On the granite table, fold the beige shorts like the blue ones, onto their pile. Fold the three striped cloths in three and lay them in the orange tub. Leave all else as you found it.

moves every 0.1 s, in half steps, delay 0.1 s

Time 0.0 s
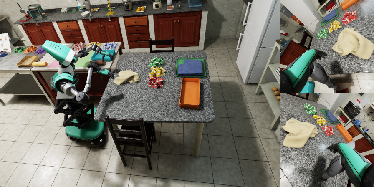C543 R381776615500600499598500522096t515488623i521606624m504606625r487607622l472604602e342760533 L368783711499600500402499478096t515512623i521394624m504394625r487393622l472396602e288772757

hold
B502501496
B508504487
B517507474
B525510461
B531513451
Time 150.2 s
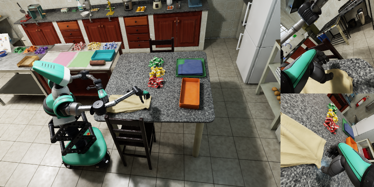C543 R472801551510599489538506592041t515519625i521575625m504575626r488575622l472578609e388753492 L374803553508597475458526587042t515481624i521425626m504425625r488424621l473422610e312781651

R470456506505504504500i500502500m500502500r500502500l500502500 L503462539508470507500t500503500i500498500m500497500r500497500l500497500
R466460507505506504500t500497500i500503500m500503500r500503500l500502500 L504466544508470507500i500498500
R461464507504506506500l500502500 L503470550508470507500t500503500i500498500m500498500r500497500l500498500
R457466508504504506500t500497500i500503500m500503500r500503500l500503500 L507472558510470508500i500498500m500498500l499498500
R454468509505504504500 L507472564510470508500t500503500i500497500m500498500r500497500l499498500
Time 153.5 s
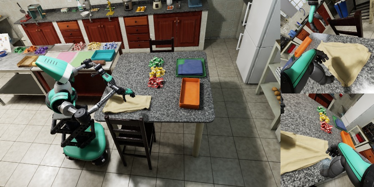C543 R438782541500600500566500575060t515509625i521584625m503584626r487584622l472587609e362746468 L388787594500600500420500560059t515490624i521416625m504416626r488415621l472414610e322764676

B518544421
B518542424
B516539429
B514536437
B511530447
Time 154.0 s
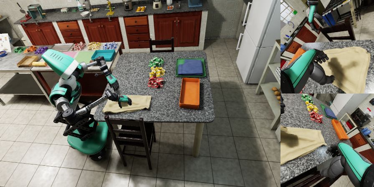C543 R430782520500600500584500555060t515509625i521584625m503584626r487584622l472587609e338746471 L398787585500600500439500579059t515490624i521416625m504416626r488415621l472414610e356764682

B508524459
B506516472
B503508486
hold
hold
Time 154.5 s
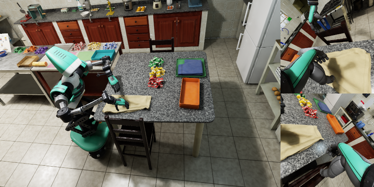C543 R426782513500600500589500545060t515509625i521584625m503584626r487584622l472587609e327746475 L401787581500600500448500585059t515490624i521416625m504416626r488415621l472414610e373764681

hold
hold
hold
hold
hold
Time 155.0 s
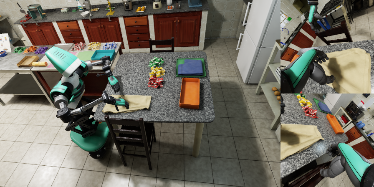C543 R426782513500600500589500545060t515509625i521584625m503584626r487584622l472587609e327746475 L400787581500600500448500585059t515490624i521416625m504416626r488415621l472414610e372764681

R499502510502502501500i500501500r500501500 L506502508500494500500i500499500m500499500l500499500
R496504524502506501500t500499500m501501500l500501500 L515506518497488501500t500502500i500498500m500498500r500499500
R495508538504510501500 L525514530497480503500l500499500
R494512547504514501500t500498500i500502500m500502500r500502500 L532518537494474504500r500498500l500499500
R493518550506514502500 L532522537495470502500
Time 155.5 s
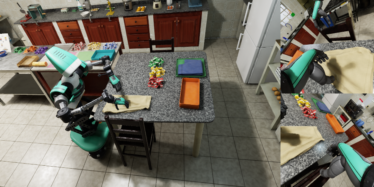C543 R425783518499600502591500540061t515509625i521585625m504585626r487585622l472588609e327747475 L404789585499600499439500579062t515492624i521415626m504415625r488415621l472412609e371765684

R491522550506514502500t500498500i500502500m500502500l501501500 L531524532495470502500t500502500i500499500m500499500r500498500l500499500
R490526545506514500500 L530524530495470502500
R489528543506514500500t500498500i500501500m500502500r500501500l500501500 L528528529496470505500i500498500m500498500l500499499
R490530541506514502500 L525528524497470503500
R490532539506514502500i500502500r500502500l500501500e509498505 L524530521495470502500t500502500i500498500m500498500r500498500l500498499
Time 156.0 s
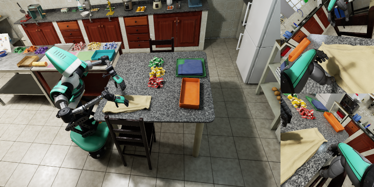C543 R423790531499600508596499528066t515507625i521587625m504587626r487587622l472590609e328748475 L412796593496600493420501560065t515493624i521413626m504413625r488412621l473412610e367767689

R489536536506514502500 L521532518495472502500
R487536536506514502500t500498500m500501500r500502500l500502499 L519534513494472504500i500498500m500498500l499495499
R488536534504514501500 L518534509494470504500e498508499
R489540530504514501500 L515534505497472503500
R487546529504514501500 L514538503497480501500
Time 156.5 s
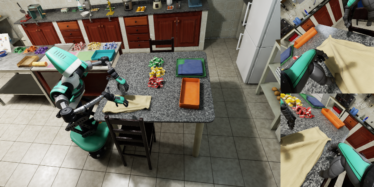C543 R420799540498599512599500516069t515505625i521589625m504589626r487590622l473588609e330748477 L417805597495599488407500537069t514495624i521411626m503411625r488411621l472409609e365771691

R485550531502510501500 L513544498
R485554529500508500500 L512546496500496500500
R485558524500508500500 L508544494
R484560520500508500500 L508544494
R485558518501506498500e510516508 L507544492
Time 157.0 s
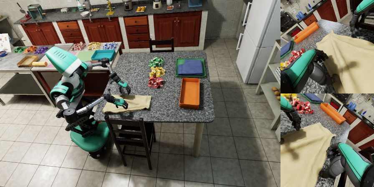C543 R417813547499599514600500507069t515504625i521589625m504589626r487590622l473588609e333753478 L420816596496599487405500530069t514495624i521411626m503411625r488411621l472408608e365775689

R488548515501504498500 L503538491
R492536512500504500500 L501526492
R494520504 L499514496
hold
hold
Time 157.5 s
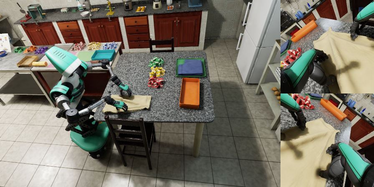C543 R414823550499599514600500504069t515504625i521589625m504589626r487590622l473588609e335756479 L421823594496599487405500530069t514495624i521411626m503411625r488411621l472408608e365778687

hold
R500500500 L499500497
R502504501 L501504492
R504506501 L500506487
R504508501 L500508483
R502508501 L498508487
R502508501 L498506493
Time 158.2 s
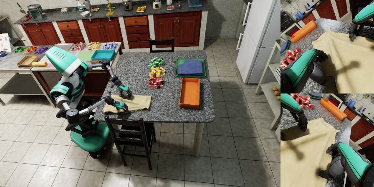C543 R415824550499599514600500504069t515504625i521589625m504589626r487590622l473588609e336757480 L421824592496599487405500531069t514495624i521411626m503411625r488411621l472408608e366779685

R499506502
R499506502 L500502500
R499508502 L500504500
R500508500 L500508500
R499506502 L500508500
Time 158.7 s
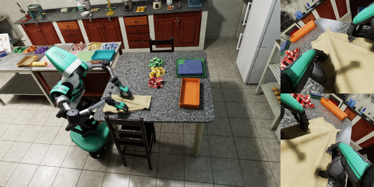C543 R415826551499599514600500504069t515504625i521589625m504589626r487590622l473588609e336758480 L421826591496599487405500530069t514495624i521411626m503411625r488411621l472408608e366780684

R499506502 L498506499
R499508502r500497500l500501500 L499506497t501498500r500504500l500504501
R500508500t501513500i499492500m500496499r500494500l500497500 L499506497t501488500i499505500m501503500r500505500l500505501
R500508500t502529497i499485499m500492499 L500508500t501477498i499511500m501506499
Rt503539493i499479498m500489499r500494500l499497500 L500508500t502472496i499515499m500509499r500503500l500503500
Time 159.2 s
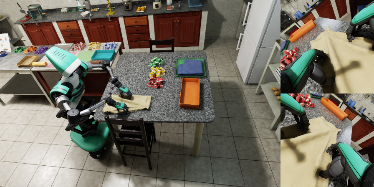C543 R415827551500599514600500504067t515506625i521587625m504588625r487588622l473588610e336759481 L421828591496599487405500530066t515492624i521411626m504411625r488414621l472412609e366781684

R497506501t502528493i500483498m500487499r500491500l499494499 L500508500t501483497i500511499m500509499r500506500l500506500
R496508501t500511497i500489499m500486499r500487500l500489500 L501506498t500495499i500507499m500508500r500510500l500510500
Rt499496502i500496500m500488500r500486500l500486500 L501506498t499502501i500504500m500507500r500511500l500510500
Rt499491504r500489500l500489500 L498508499t499505502i500502500r500509500l500508500
R498508499t499492503m500495501r500491500l500491500 L498508499t499505502r500506500l500505500
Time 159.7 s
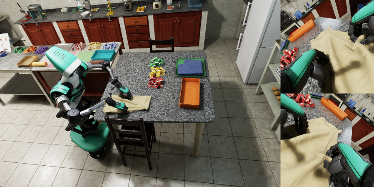C543 R415828551500599514600499504014t517539620i520564624m504572624r487573622l472575610e337759481 L421829590496599487405500530029t516469622i520427625m504423625r488424621l473423609e366781684

Rt499494502i501501501 Lm500502500r500505500l500504500
Rt499495501r500496500l500496500 Lt500503501m500502501
R496510499t499496501m500498501 L499508502t500503501r500504500l500502500
Rt499495501i500502501m500500501r500501500l500501500 Lt500504501i500498501m500500501r500501500l500499500
Rt499489501i500509501m500506501r500509500l500509501 Lt500509501i500494501m500495501r499495500l500493501
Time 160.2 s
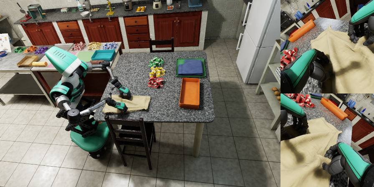C543 R416828551500599514600499504022t516530623i521565625m504568624r487563622l472565609e337759481 L421829590497599487405501531031t515473624i520428625m504427625r488430622l473429609e366782683

Rt499483501i500516501m500514501r500518500l500518500 L497510501t500515501i501490501m500491501r500488500l500487500
Rt500482501i500517500m500515501r501515500 Lt500516500i500490500m500490500r500487500
Rt500484500i500514499m500515501r501515499l501511499 L500508500t499515500i500493500m500489501r500488500l500492499
Rt500487499i500510499m499513501r500511499l500506499 Lt499514500m500491501r500491500l500495499
Rt499489500i500507500m499512502r500510499 Lt499513500m500491501r499493500
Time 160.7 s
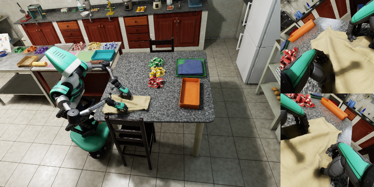C543 R415828551500599514600499504054t516513624i521584625m505580624r488582622l473583610e337759481 L420829590497599487405501530052t515485624i521417626m504420624r488417621l473415609e366782683

R501508498t499492500m499510502l500502500 Lt500511500m500491501l500499500
Ri500501500m499509502 Lm499490501
Rt500505500i500497500m500502501r500495501l500496500 Lt500508500m499490501r500499500
Rt501516499i500491500m500497501r500491501 Lr500501500
R501510498t502527497i499486500m500494500 Lt500505500m499490502
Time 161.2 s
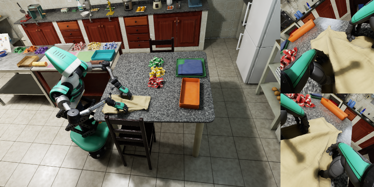C543 R415828551500599514600499504063t515507624i521587625m504584624r488587621l472584609e337759481 L420829590496599487405501530061t515493624i521416626m504418624r487412621l473414609e366782683

Rt503536492i499481498m500490499r500494500l500498500 Lt500497500i500503500m500499501r500505500l500503500
Rt502527493i500484498m500488499r500493500l500494500 Lt500496500m500500501r500505500
Rt500510498i500491499m500490500r500490500l500491500 Lt500495500m500501501r500505500
Rt499496503m500492501r500489500l500489500 Lt500494500i500503500r500505500l500502500
R498510499t498491504i500500501m500494501r500491500l500491500 Lt501478498i500510499m500505500r500507500l500505500
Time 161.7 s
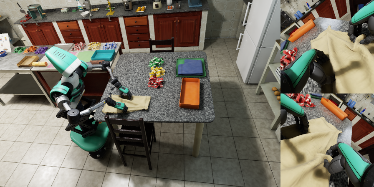C543 R415828551500599514600499504013t517541619i521566624m505572623r487573622l472575609e337759481 L421829590496599487405501531058t515491624i521419626m504419625r487417621l473417609e366782683

Rt499492503i500501501r500493500l500494500 Lt502466493i500517497m500509498r500507500l500505500
Rt499493502i500503501m499499501r500497500l500498500 Lt503463490i500520496m500513498r500508500l499507500
Rt499489502i500507501m499504502r500503500l500505500 L499508502t502479494m500512499r500510500l499509500
Rt499484502i500511501m499509502r500510500l500511500 Lt500498500i500505500r500512500l500510500
Rt499484502i500511501m500511502r500511499l501512500 L499508502t499507504i500502501m500505501r500511500l500510500
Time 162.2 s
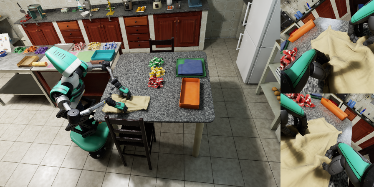C543 R415828551500599514600499504025t516529623i521569625m504568624r487569622l472571609e337759481 L421830590497599487405501531008t517457618i521437623m504432623r487427621l472427609e366782683

Rt499486501i501510500m500511502r500511499 L500510500t499509504i500501501r500509500l500507500
Rt499489500i501508500m500510502r500508499 Lt499508503i500500501r500507500l500505500
R501510498t499491500m500510502r500503500l500501500 Lt499506502m500501501l500504500
Ri500504500m499510502r500499500 Lt499505501r500502499l500503500
Rt500502500i500501500m499503501r500494501l500496500 Lt500504501i500499500m500499501r500500499l500501500
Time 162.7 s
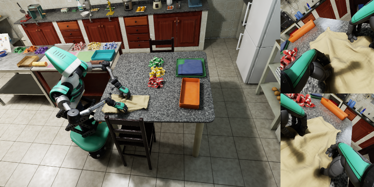C543 R415828551500599514600499504050t515513624i521580625m505576624r487581621l473581609e337759481 L421830590497599487405501531015t516467623i521438624m504437624r487436622l472437609e366782683

Rt501515499i499494500m500499501r500492500l500494500 Lt500508502i500494501m500494502r500495500l500493500
R501508498t502529495i499486499m500495500l500495500 Lt499512502i500489501m500489501r500490500l500489501
Rt503539488i499480496m500491499 Lt499513501i500488500m500487501r500489500l500488500
R498510499t502529490i500483496m500490499r500496500l500496500 L499510502t499513501i500491500m500487501r500490500l500490500
Rt501510497i500492498r500494500l500494500 Lt499511500i500494500m500490501r500493500
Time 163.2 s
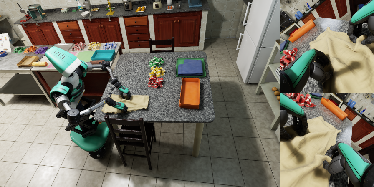C543 R415828551500599514600499504009t517544618i520565623m504571623r487573621l473575609e337759481 L421830590497599487405501531034t515477624i521427625m504429624r488426621l472426610e366782683

R498508499t499493504i500499501m500496501r500493500l500493500 L499508502t499509500i500498500m500492501r500495500
Rt499491505i500501502r500494500l500494500 Lt499508500
Rt499491504r500497500l500497500 Lt500500501m500497501r500505501l500503500
R498510499t499488503i500505501m500503502r500502500l500502500 Lt501485499i500506500m500502501r500507501l500504500
Rt499484503i501508501m499507502r500506500l500507500 Lt502471494i500513498m500506500
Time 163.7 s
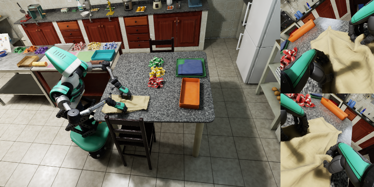C543 R415828551500599514600499504011t516538622i520564624m505565623r487566622l472567609e337759481 L421829590497599487405501530045t515483624i521424625m504423624r488423622l473424610e366782684

Rt499484503i501509501m499508502r500507500l500508500 Lt504460486i500520496m500509498
Rt499486502i501508501m499508502r500507500 Lt503472489m500509498r500506499l500504500
Rt499488501i500507500m500508502 Lt501491498i500507499m500507500r500508500l500506500
Rt499489501i500505501m500508503r501504500 L500508500t499504503i500503500m500503501r500508500l500507500
R499510497t499490501i500504501m500508503 L500510500t499507504i500502500r500507500l500505500
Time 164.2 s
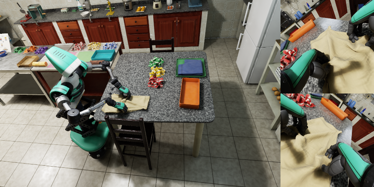C543 R415828551500599514600499504034t515523624i521573625m504570624r487574621l472575609e337759481 L421830590497599487405501531004t517454618i521436624m504433624r488430622l473430610e366782683

Rt500499500i500501500m500504502r500496500l500496500 Lt499507503m500500501r500505500
R501510498t500512498i500495499m500500501r500494500l500495500 Lt499511503i500498501m500498501r500501500l500498500
Rt502525495i499489498m500497500 Lt499515503i500494501m500495501r500497500l500495500
Rt503534489i499483496m500494499 L499510502t499515503i500493501r500496500l500494500
Ri499486497m500493499r500497500l500498500 L499508502t499513502m499494502
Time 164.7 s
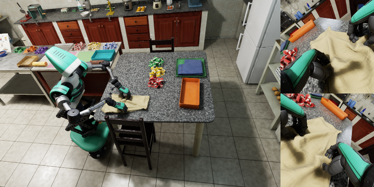C543 R415828551500599514600499504018t516535622i521568624m505568624r488570621l472571609e337759481 L421830590497599487405501531019t516468623i521434625m504434624r488432622l473430610e366782683

R498508499t501509497i500493499r500495500l500496500 Lt499511502i500496501r499496500
R498508499t499497502i500498500m500497500r500495500l500495500 Lt499510501m499495502
Rt499494503i500499500m500498501r500495500l500495500 Lt499508501i500499500m500495502
R498510499t499494503r500497500l500498500 Lt500497500i500502500m500499501r500505500l500504500
Rt499490504i500502501m499501502r500500501l500502500 Lt501484497i500508498m500502500r500507500l500506500
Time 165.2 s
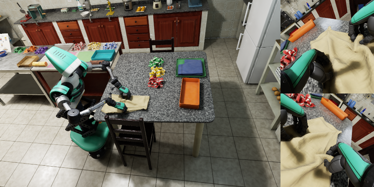C543 R415828551500599514600499504006t517542620i520562624m505564623r488564622l472565609e337759481 L421829590497599487405501531034t515479625i521429625m504431625r487428621l473427610e366782684

Rt499487504i501505502m499504502r500503500l500505500 Lt502472492i499513497m500506499
Rt499487503i501506502r500504500l500505500 L500508500t503468488i499516495m500508498
Rt499488502m500505502r500504500 Lt502482494i499509498m500506499r500504500l500502499
Rt499489501i500505501m500505502r500504500 L500508500t500496500i500504500m500502500r500505500l500503499
Rt499490501m500505503 Lt500501501i500502500r500505500l500503500
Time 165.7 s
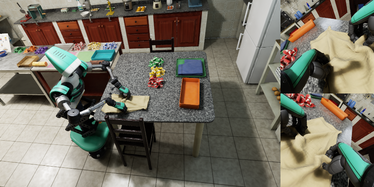C543 R415828551500599514600499504021t516530624i521566625m504565624r487567622l472570609e337759481 L421829590497599487405501531004t516457620i520438624m504437624r487434622l473434609e366782683

Rm500506503r500503500 L499510502t500503502r500506500l500504500
Rt499500500i501500500m500503502r500496500l500496500 Lt500503502i500502500m500501501r500504500l500502500
R499510497t500512498i500494499m500500501r500493500l500494500 Lt499507502i500499500m500499501r500501500l500499500
Rt501523494i499488497m500497500 Lt499510502i500497501m500498501r500498499l500495500
Rt503531488i499484495m500495498 Lt499511502r500497499
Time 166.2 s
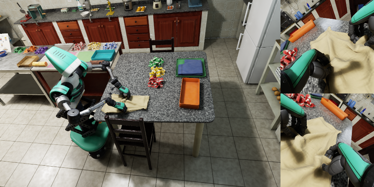C543 R415828551500599514600499504019t515530624i521564625m505565624r487565622l472566609e337759481 L421829590497599487405501531009t516462622i521438624m504437624r487437622l473437609e366782683

Rt504530486i499484494m500492498r500496500l500498500 Lt499502501i500499501m500499501r500503500l500502500
Rt503521490l500497500 L499508502t500492498i500504499m500501500r500505501l500505500
R498508499t503518491r500497500 Lt501482495i500508498m500503500
R498510499t502515493i500488496r500497500l501497500 Lt502479492i500511496m500504499
Rt503520490i500484494m500493498r500497500 Lt503473487i500514495m500507498r501506498
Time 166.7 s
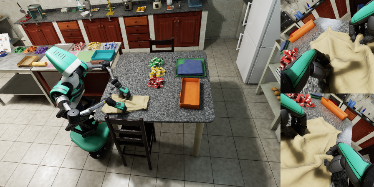C543 R415828551500599514600499504002t516544620i520560624m505561623r487560622l472562609e337759481 L421829590497599487405501531006t516460622i521440624m504439624r487438622l473438609e366782684

Rl500498500 Lt503474486i499515494m500508497r501507497l499501500
Rt503523488i499482493m500492498r500498500 Lt503473486i499516494
Rt503524487l500499500 Lt503473485i499517493m501508497l500502500
Ri499481493l500499500 Lt504473485i499518493m501509497
Rt503525486i499480492m500491497r500499500l500499500 Lt504472485r500501500l500502500
Rr500499500l500499500 L500510500i499519493
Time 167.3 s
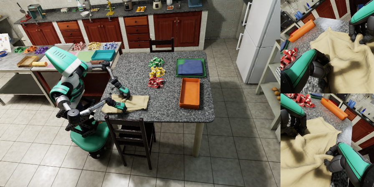C543 R415828551500599514600499504001t516544620i521560625m504560624r487557622l472559609e337759481 L421830590497599487405501531003t516457621i521439625m504439624r488444620l473440609e366782684

Rt503526486r500498500l500498500 Lm500510496
Ri498480492m500491497 Li500520492r500502500l500501500
Lt504472484m501511496
Ll500501500
Rt503527485i498479491m501490497r500499500 Lr500502499
Li501521492
Rl500499500
hold
